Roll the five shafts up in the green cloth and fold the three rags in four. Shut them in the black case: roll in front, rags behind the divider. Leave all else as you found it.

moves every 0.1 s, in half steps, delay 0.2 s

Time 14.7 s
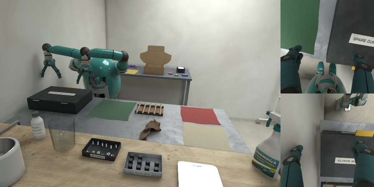C520 R311606624500600500600500495126t500425646i512574647m488574647e384565635 L397607587500600500400500505126t500575645i512426647m488426647e465560618

hold
B500501500
B501504499
B501508498
B502513497
B503517496
B504520495
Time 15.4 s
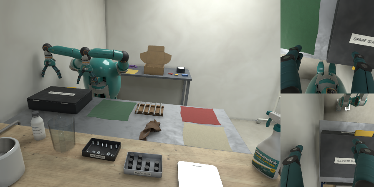C520 R313606624500600500600500495126t500425646i512574647m488574647e387565634 L399607587500600500400500505126t500575645i512426647m488426647e467560617

B504523494
B505527493
B505530492
B505532492
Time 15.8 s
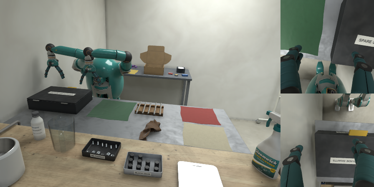C520 R321606623500600500600500493126t500425646i512574647m488574647e395565632 L406607585500600500400500507126t500575645i512426647m488426647e475560614

B506534492
B506536491
B507538490
B507538490
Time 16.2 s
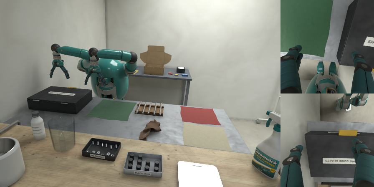C520 R333606622500600500600500491126t500425646i512574647m488574647e407565629 L417607582500600500400500509126t500575645i512426647m488426647e487560609

B507539490
B507539490
B507538491
B506537491
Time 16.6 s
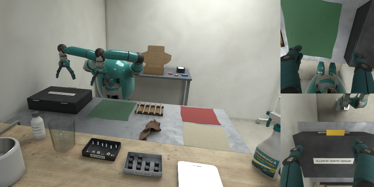C520 R346606620500600500599500488126t500425646i512574647m488574647e421565625 L429607577500600500401500512126t500575645i512426647m488426647e501560603

B506536491
B506533491
B505531492
B505529493
